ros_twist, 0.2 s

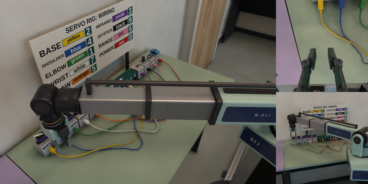R 696 -464 947, 0 -1 -100, -95 -32 0, 28. Base. Camera 752 72 1608, -44 -62 -65, -82 58 1

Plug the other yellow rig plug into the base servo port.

twist: {linear: {x: -0.001, y: 0.006, z: 0.003}, angular: {x: 0.00, y: 0.00, z: 0.00}}
gripper: {position: 0.028}
cmd_vel: {linear: {x: 0.000, y: 0.000}, angular: {z: 0.00}}
